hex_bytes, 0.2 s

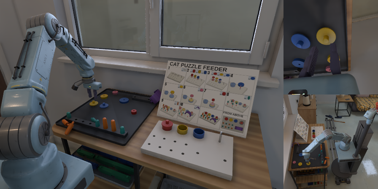R -318 467 968, 0 100 0, -90 0 43, 29. Base. Camera 532, -1 44 90, 100 3 0

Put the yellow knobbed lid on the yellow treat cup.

8008038C180080080097F800800800
